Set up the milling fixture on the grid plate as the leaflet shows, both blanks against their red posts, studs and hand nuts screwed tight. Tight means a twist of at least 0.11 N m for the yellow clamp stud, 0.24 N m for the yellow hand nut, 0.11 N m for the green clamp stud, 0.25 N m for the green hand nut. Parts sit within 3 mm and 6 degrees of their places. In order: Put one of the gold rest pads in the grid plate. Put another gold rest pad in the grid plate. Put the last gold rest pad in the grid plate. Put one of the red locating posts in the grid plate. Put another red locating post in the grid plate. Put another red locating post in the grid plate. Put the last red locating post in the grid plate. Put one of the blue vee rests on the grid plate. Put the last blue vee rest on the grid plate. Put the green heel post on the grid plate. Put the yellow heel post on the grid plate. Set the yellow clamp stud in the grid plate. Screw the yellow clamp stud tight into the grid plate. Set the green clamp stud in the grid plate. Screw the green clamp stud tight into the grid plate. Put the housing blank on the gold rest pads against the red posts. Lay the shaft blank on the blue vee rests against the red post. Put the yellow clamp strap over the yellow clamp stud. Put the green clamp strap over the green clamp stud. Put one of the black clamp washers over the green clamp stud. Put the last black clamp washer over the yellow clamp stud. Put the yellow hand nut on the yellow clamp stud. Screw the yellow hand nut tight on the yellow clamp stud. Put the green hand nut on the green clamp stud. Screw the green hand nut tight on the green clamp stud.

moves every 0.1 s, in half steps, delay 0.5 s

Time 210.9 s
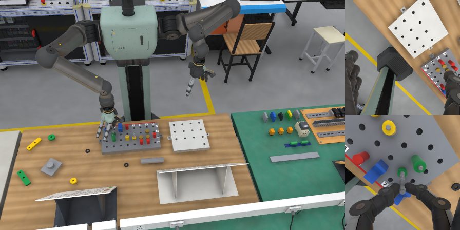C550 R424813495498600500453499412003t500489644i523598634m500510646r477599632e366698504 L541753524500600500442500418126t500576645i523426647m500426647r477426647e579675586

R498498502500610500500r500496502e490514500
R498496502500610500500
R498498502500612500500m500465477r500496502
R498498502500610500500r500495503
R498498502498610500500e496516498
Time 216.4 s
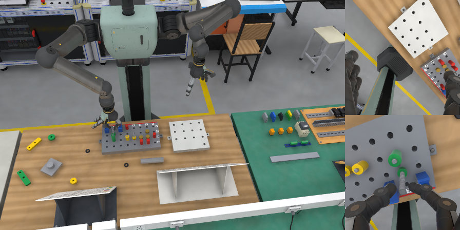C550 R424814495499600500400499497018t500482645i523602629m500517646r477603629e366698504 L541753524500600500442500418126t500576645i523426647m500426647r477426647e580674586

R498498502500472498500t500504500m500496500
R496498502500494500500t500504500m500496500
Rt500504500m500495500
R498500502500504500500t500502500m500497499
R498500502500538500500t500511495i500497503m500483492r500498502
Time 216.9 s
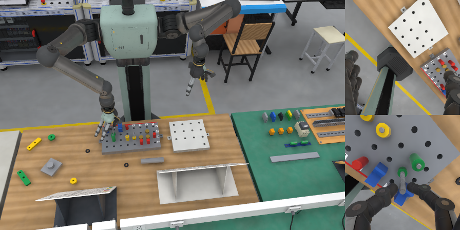C550 R424813495498600500449499414012t500484645i523602629m500514646r477603629e368696504 L541753524500600500442500418126t500576645i523426647m500426647r477426647e580674586

R498500502500582500500t500520489i500494505m500470482r500495504
R498500502500606498500t500524486i500494505m500465476r500492506e490516500
R498498502498610500500i500494505m500466477r500494505
R498498502498608500500t500523487i500494505m500465478r500494505
R498498502500608500500i500494505r500493505
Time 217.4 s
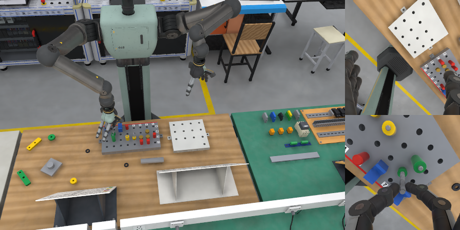C550 R424813495498600500450499413006t500487645i523602629m500511647r477603629e368695504 L541753524500600500442500418126t500576645i523426647m500426647r477426647e580674586

R498498502500608500500i500494504
R498498502500610500500
R498498502498610500500i500497502r500495503e490516500
R498498502498610500500i500496502r500494503
R498498502500610500500
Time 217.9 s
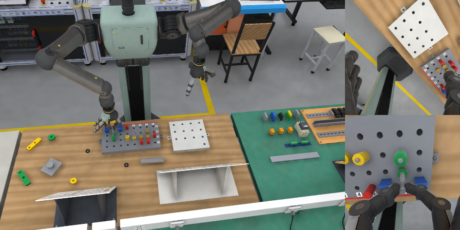C550 R424814495499600500400499493003t500489644i523594637m500509646r477594636e365700504 L541753524500600500442500418126t500576645i523426647m500426647r477426647e580674586

R498498502500610500500i500497502r500496502e492516500
R498498502498608500500i500496502r500495502
R498498502498608500500
R498498502500612500500i500498501r500496502e494518500
R498498502500610500500i500498501
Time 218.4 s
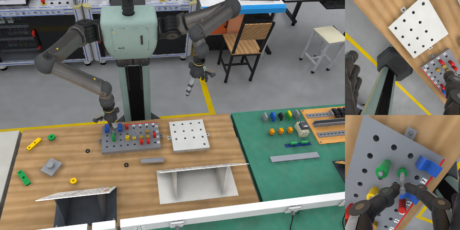C550 R424814495498600500444499583003t500489644i523587641m500509646r477584642e362706504 L541753524500600500442500418126t500576645i523426647m500426647r477426647e580675586

R498498502498610500500
R498498502498608500500e496512500
R498498502500608500500e502490498
R498498502500610500500e502490498
R498498502498610500500
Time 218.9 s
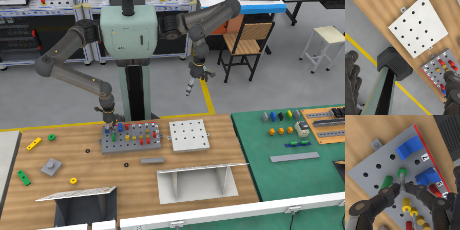C550 R424814495498600500543500590003t500489644i523582643m500509646r477579645e360711504 L541753524500600500442500418126t500576645i523426647m500426647r477426647e580675586

R498498504498612500500e498506502
R498498502500610500500e502492498
R498498502500608500500t500520490i500499500m500470482
R498498502500610500500t500509496m500486494e498510500 Le498496494
R498498502500608500500t500499500i500501500m500499500
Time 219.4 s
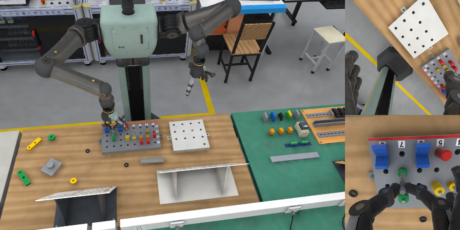C550 R424814495499600500600501509003t500489644i523581644m500509646r477578645e359713504 L541753524500600500442500418126t500576645i523426647m500426647r477426647e580674585

R498498502500572500500i500501500m500501500
R498498502500528500500
Rt500500499m500500499
Rt500498499m500501499
Rt500496499m500503499
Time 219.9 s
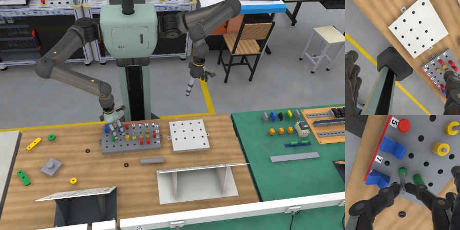C550 R424814495499600500558501418004t500489644i523580644m500510646r477578645e359714504 L541754524500600500442500418126t500576645i523426647m500426647r477426647e580673585

Rt500496500
R498498502498496500500i500504498m500503500r500505498
R498498502500462500500t500498501i500511493m500502501r500514492
R498500502500420500500i500515490r500514492e508484498
R498500502500398500500t500499501i500515490m500501501r500513491
R500498502500390500500i500511492r500512491
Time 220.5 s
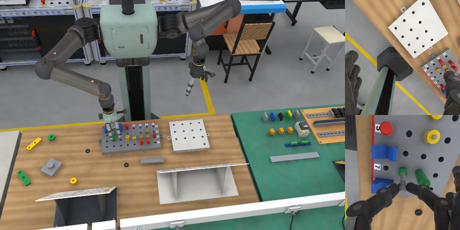C550 R424814495499600500538501408010t500486644i523581644m500513646r477578645e358716504 L541753524500600500442500418126t500576645i523426647m500426647r477426647e580673585

R500498502500388500500i500507494r500510492e508484498
R498498502500390500500
R498498502500390500500i500502498e510478498
R498498502500390500500i500504496
R500498502500388500500i500504496r500501499
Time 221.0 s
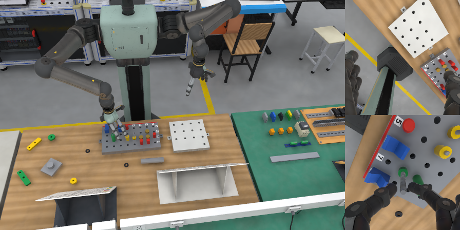C550 R424814495498600500578501437016t500482644i523595635m500516646r477592637e359713504 L541754524500600500442500418126t500576645i523426647m500426647r477426647e580674586

R498500502502392500500
R498498500500392500500i500504496e512480500
R498498500500392500500i500504496
R498498502500390500500
R500498502500392500500e514480498
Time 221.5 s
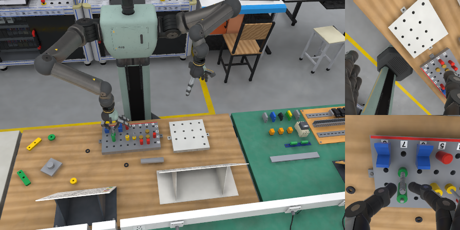C550 R424814495499600500593501537017t500482645i523600632m500517647r477602630e361708504 L541753524500600500442500418126t500576645i523426647m500426647r477426647e580673585

R498500502500392500500
R498500502500390500500
R498500502500390500500e516476502
R500498502500390500500e508492500
R498496502500390500500
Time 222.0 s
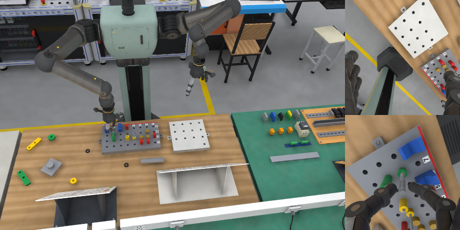C550 R424814495499600500516500599017t500482645i523599632m500517647r477602629e363703504 L541753524500600500442500418126t500576645i523426647m500426647r477426647e580674586

R496498502500392500500
R498498500500390500500e496506500
R500500502502390500500t500501500i500504497m500499500
R498500502502392500500t500504500m500495500e502506498
R498498502500394500500t500505500e498508498
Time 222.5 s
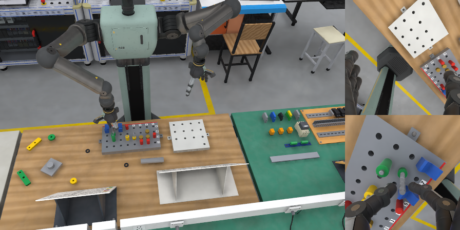C550 R424814495499600500423499564017t500482645i523599632m500517647r477602629e366699504 L541754524500600500442500418126t500576645i523426647m500426647r477426647e580674586

R498500502500428500500t500505500m500495500
Rt500505500m500494500
Rt500505500m500494500
R498498502t500506497i500499501m500489495r500499501
Rt500515492i500495504m500475486r500496503
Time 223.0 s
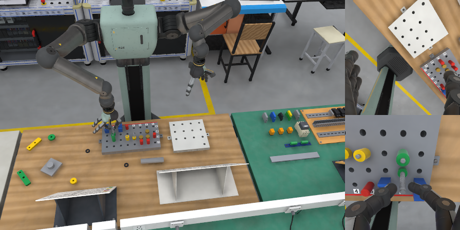C550 R424814495499600500406499465015t500483645i523601630m500515647r477602629e366699504 L541753524500600500442500418126t500576645i523426647m500426647r477426647e580674586

Rt500524486i500494505m500464475r500494505
R500498502500516500500t500524486i500494505r500494505
R500496502498558500500t500524486i500494505m500464476r500494505
R498496502498596498500i500494505r500493505
R498496502500608498500t500524487i500493505r500493504
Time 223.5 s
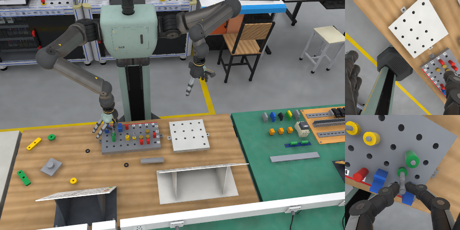C550 R424814495498600500422499438005t500488645i523602629m500510647r477602629e366699503 L541753524500600500442500418126t500576645i523426647m500426647r477426647e580674586

R498496502500608500500r500493504e494516500
R498496502500612500500r500493504
R498496502498610500500i500497502r500494503
R498498502498608500500i500496502r500494503
R498498502500608500500e496516500
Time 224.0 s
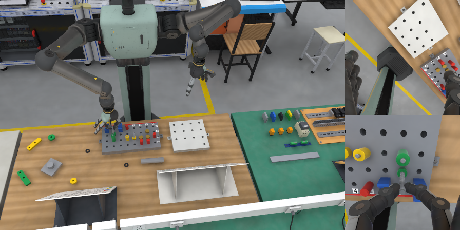C550 R424814495499600500401499483003t500489644i523593637m500509646r477592637e364702504 L541753524500600500442500418126t500576645i523426647m500426647r477426647e580674586

R498496502500610500500r500497502
R498496502500610500500i500496502r500497502
R498498502500608500500e494516500
R498496502498610500500i500496502r500497502
R496498502498610500500
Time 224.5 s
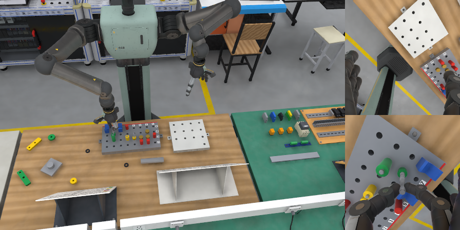C550 R424814495499600500436499576003t500489644i523586642m500509646r477583642e361708504 L541753524500600500442500418126t500576645i523426647m500426647r477426647e580674586

R498498502500612500500i500497501e492518500
R498496502500612500500e502498500
R498496502498610500500e502486498
R498498504498608500500i500498501
R498498504500608500500
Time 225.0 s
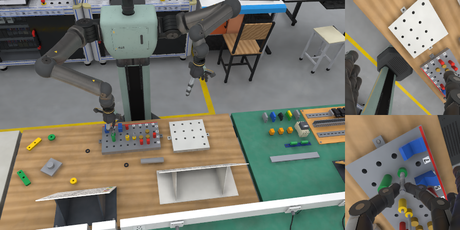C550 R424814495498600500533501594003t500489644i523581644m500509646r477579644e360712504 L541753524500600500442500418126t500576645i523426647m500426647r477426647e580674586

R498496502500608500500e502494500
R498498502500610500500e506486498
R498496504500610500500
R498496504500610500500t500515493m500477488
R498498502500612500500t500503499m500496498e496516500
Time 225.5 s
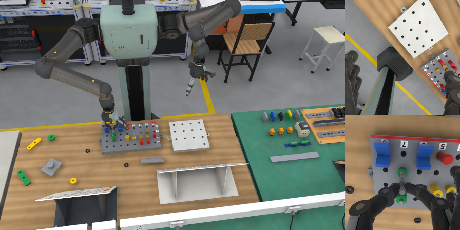C550 R424814495499600500598501519003t500489644i523578645m500509646r477578645e359714504 L541753524500600500442500418126t500576645i523426647m500426647r477426647e580674586

R498498504500594500500t500499500m500501500
R498496504500550500500
R498498502t500499500
Rm500499499
Rt500496499m500502499
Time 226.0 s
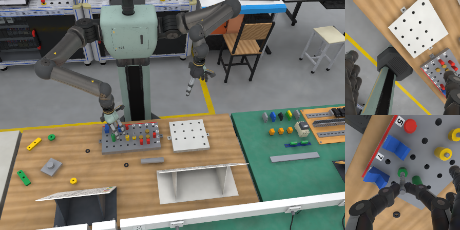C550 R424814495499600500566501425003t500489644i523577645m500510646r477578645e358715504 L541753524500600500442500418126t500576645i523426647m500426647r477426647e580674586

Rt500493500i500512494m500505499r500511494
Rt500494500i500514492m500505499r500514492
Rt500497500i500517489m500503500r500517490
R500498502498484500500i500513491r500513491e510482498
R500498502500446500500t500500501i500510493m500500501r500510492e518466496
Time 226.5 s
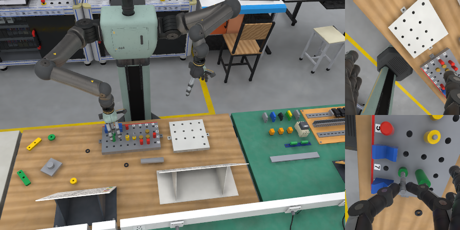C550 R424814495499600500538501408008t500487645i523577645m500513647r477578645e358717505 L541753524500600500442500418126t500576645i523426647m500426647r477426647e580674586

R498498502500412500500i500507495
R498500502500400500500i500504496r500504497e506482498
R498498502500398500500
R498498500500400500500i500501499r500504496
R498500502500400500500r500503497
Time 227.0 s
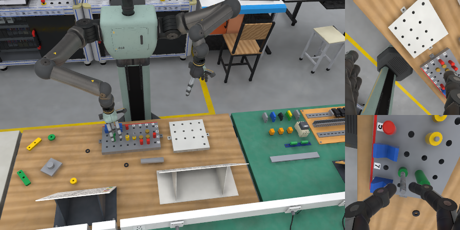C550 R424814495499600500555501416018t500481644i523598633m500517646r477597634e359713504 L540753524500600500442500418126t500576645i523426647m500426647r477426647e580674586

R498500502500398500500i500503498
R498498502500398500500i500503497r500502498
R498498502500398500500i500502498
R498498502500398500500e514482498
R500498502500400500500
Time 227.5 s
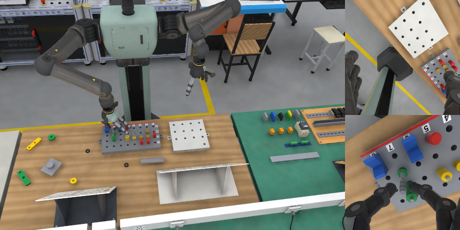C550 R424814495499600500599501487018t500481645i523599632m500517647r477600631e360710504 L541753524500600500442500418126t500576645i523426647m500426647r477426647e580674586

R500498500500400500500
R498500502500400500500
R498498502500398500500e516482500
R498498502500398500500
R498498500500400500500
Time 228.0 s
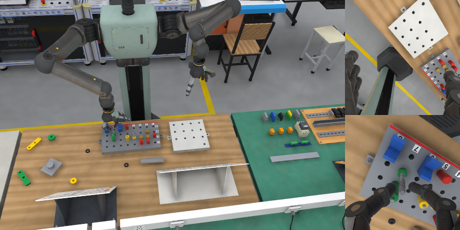C550 R424814495499600500559501581018t500481645i523602629m500517647r477602629e363705503 L541753524500600500442500418126t500576645i523426647m500426647r477426647e580673585

R498498502500398500500e516482500
R498498502500398500500
R500498502500400500500e500504500
R498500502500400500500e494512500
R496500502502398500500
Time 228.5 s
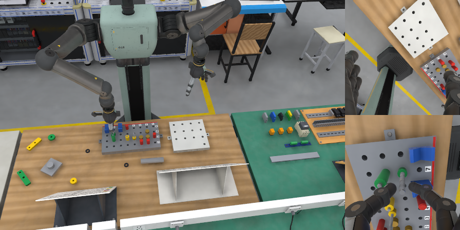C550 R424814495499600500478500597018t500481645i523602629m500517647r477602629e365701503 L541753524500600500442500418126t500576645i523426647m500426647r477426647e580674586

R498498500500398500500t500504500m500497500e502500498
R500498502500398500500t500506500m500495500e498508498
R498500502500416500500t500506500m500495500
R498498502500456500500t500506500m500494500
R500498502500486500500t500506500m500494500
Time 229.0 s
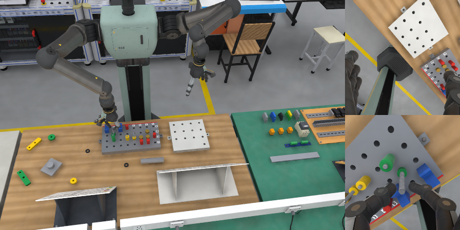C550 R424814496499600500407499537018t500481645i523602629m500517647r477602629e366699504 L541753524500600500442500418126t500576645i523426647m500426647r477426647e580674586

Rt500502499m500499499
Rt500509496i500498502m500487494r500498502
R498498500500518500500t500518490i500494505m500473484r500496504
R498498500500556500500t500525485m500462475r500494505
R498498500498588498500i500494505m500464476r500494505
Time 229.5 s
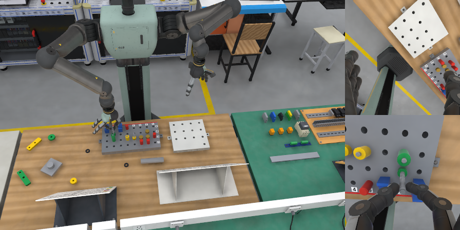C550 R424814496498600500405499470007t500487646i523602629m500512647r477602629e366699504 L541753524500600500442500418126t500576645i523426647m500426647r477426647e580674586

R496498500498602500500i500494505r500494505
R496496502500604500500i500493505r500494505e492516500
R496498502500600500500i500493505r500493505
R496498502498602500500
R496496502498602500500i500495503
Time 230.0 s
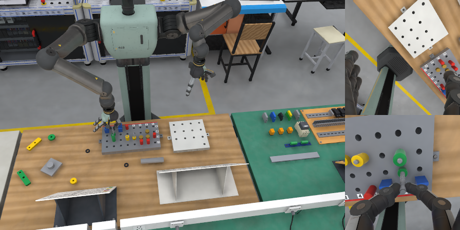C550 R424814496498600501400498496003t500490645i523597634m500510646r477598633e366700503 L541753524500600500442500418126t500576645i523426647m500426647r477426647e580674586

R496496502500600500500i500497502r500497502e496514500
R496498502500602500500i500497501r500496502
R496498504500602500500
R496496504500602500500i500498501e496512500
R496498504500600500500i500495502r500496502
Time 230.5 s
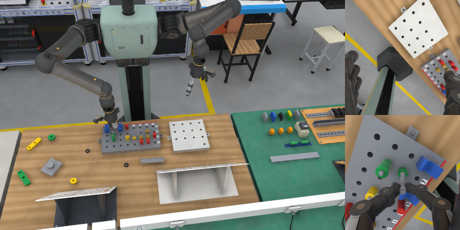C550 R424815495499600500440499580003t500490644i523589640m500510646r477589640e362706503 L541753524500600500442500418126t500576645i523426647m500426647r477426647e580674586

R496498504498600500500
R498496504498602500500
R498498504500604500500i500496502r500497501
R498498504500602500500e498510500
R498498504500602500500i500498501r500497501e502496500 Le496506496
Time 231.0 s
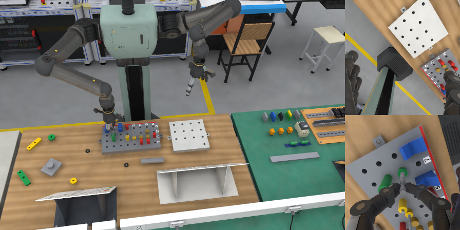C550 R424815495499600500532500595003t500490644i523585642m500510646r477585642e361710504 L541753524500600500442500418126t500576645i523426647m500426647r477426647e580673586

R498496504500600500500e504490500 Le498504496
R498496504500600500500
R498498504500602500500e498508500
R498498504500602500500e504492498 Le496496494
R500498504498602500500t500515493m500477488e506490498
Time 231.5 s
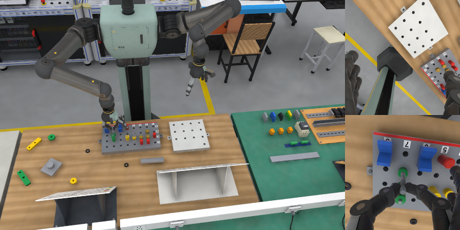C550 R424815495499600500596501527003t500490644i523578645m500510646r477580644e359715504 L540754524500600500442500418126t500576645i523426647m500426647r477426647e580674586

R500496502498602500500t500502499m500495499
R500496504500586500500t500499500m500501500
R502498504500548500500
Rt500499499m500500499
Rm500500499
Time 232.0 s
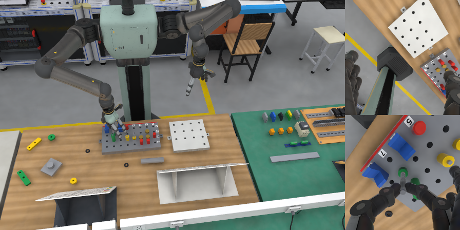C550 R423815495499600500578501437003t500490644i523578645m500510646r477578645e359714504 L540753524500600500442500418126t500576645i523426647m500426647r477426647e580674586

Rt500496500m500503500
Rt500491500i500511494m500508500r500511494
Rt500487500i500516491m500511500r500516491
Rt500491500i500516490m500508500r500516490
Ri500515490r500514490
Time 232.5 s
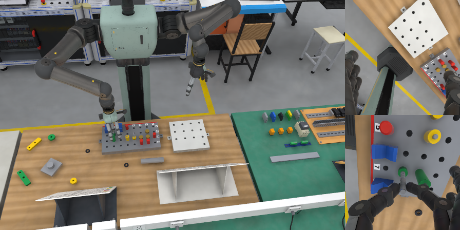C550 R424815495498600500538501408008t500487645i523578645m500513646r477578645e359715504 L541753524500600500442500418126t500576645i523426647m500426647r477426647e580674586

R498498502500484500500i500509493
R498498502500442500500i500507495r500506495e504486498
R498498502500406500500r500503497
R498498502500392500500
R498500502502390500500e508482498
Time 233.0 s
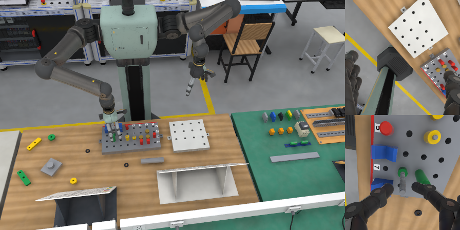C550 R424815495498600500539501408028t500476644i523593636m500522646r477594636e359715504 L541753524500600500442500418126t500576645i523426647m500426647r477426647e580674586

R500498502502390500500
R498498502500390500500r500501500
R498500502500390498500e506484500
R498500502500390500500
R500498502500390500500
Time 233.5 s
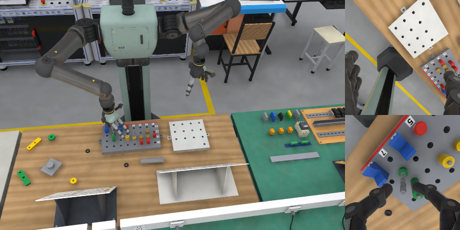C550 R423815496498600500589502455030t500475645i523602629m500523646r477602629e360713504 L541753524500600500442500418126t500576645i523426647m500426647r477426647e580674586

R500498502500392500500e514478498
R498498502500392500500
R498498500500392500500
R498500502500390500500
R498498500500388500500e518478500
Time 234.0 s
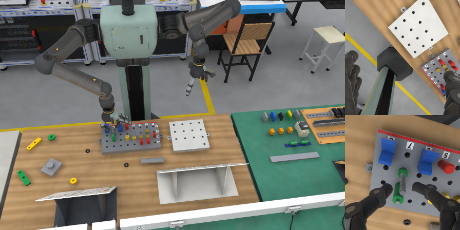C550 R424815495499600500584501555030t500475645i523602629m500523646r477603629e362707504 L541753524500600500442500418126t500576645i523426647m500426647r477426647e580674586

R498498502500390500500
R500498502500392500500e508492500
R498498502500392500500e502502500
R498498502500392500500
R498498502500392500500e500504500
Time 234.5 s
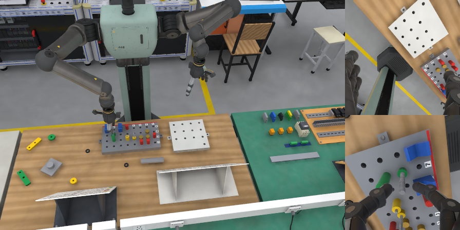C550 R424815495499600500495500600030t500475645i523602629m500523646r477603629e364702503 L541753524500600500442500418126t500576645i523426647m500426647r477426647e580674585

R498498502500392500500
R498500502502390500500e504498500
R500508500500408500500e498518496
R498530500500450500500e492540494
R496546500500486498500e494554494
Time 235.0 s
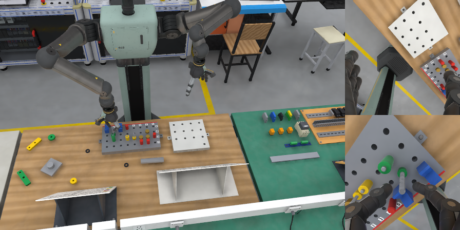C550 R424814495499600500412499547030t500475645i523602629m500523646r477603629e366699504 L541753524500600500442500418126t500576645i523426647m500426647r477426647e580674586

R496548502e492556496
R498540502e500540496
R498536504
R500528502
R498516502
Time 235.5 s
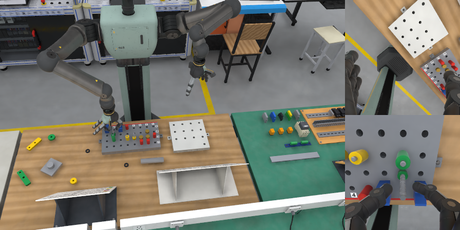C550 R424819495499600500403499475030t500475645i523602629m500523646r477603629e366703503 L541754524500600500442500418126t500576645i523426647m500426647r477426647e580674586

hold
hold
hold
hold
hold
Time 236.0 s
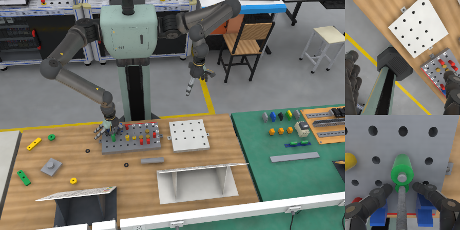C550 R424829495499600500403499475030t500475645i523602629m500523646r477603629e366713502 L541753524500600500442500418126t500576645i523426647m500426647r477426647e580674586

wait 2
R500498502t500502500m500498500
R500498504500498500500t500505500m500494500
Rt500509500m500491500
R498498502500502500500t500511500m500490500
R498498500500512500500t500506498i500499501m500491497r500499501
R498500502500520500500t500513494i500496503m500478489r500496503
R498500502500524500500t500522489i500494505m500466480r500493506
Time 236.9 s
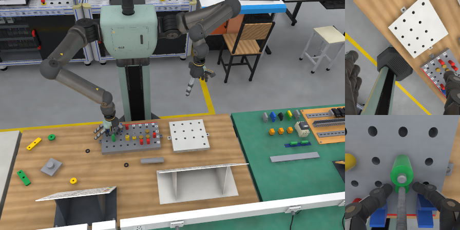C550 R424829495499600500403499475029t500476645i523602629m500522646r477603629e366713502 L541753524500600500442500418126t500576645i523426647m500426647r477426647e580674586

R498498500500524500500t500523488i500494505m500465479r500494505
R498498502500524500500t500525488i500494505m500464479r500494505
R498498502498524500500i500494505r500494505
Rt500524488i500493505r500493505
R498496500500506500500
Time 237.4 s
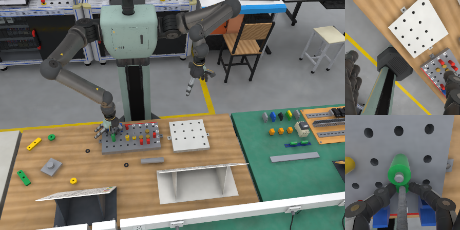C550 R424829495499600500401499484016t500482644i523600632m500516646r477600632e366714502 L541753524500600500442500418126t500576645i523426647m500426647r477426647e580674586

hold
Ri500497502r500497502
Rt500519492i500498501m500472486r500498501
Rt500507498i500499500m500490497r500501500
Rt500499500i500502499m500500501
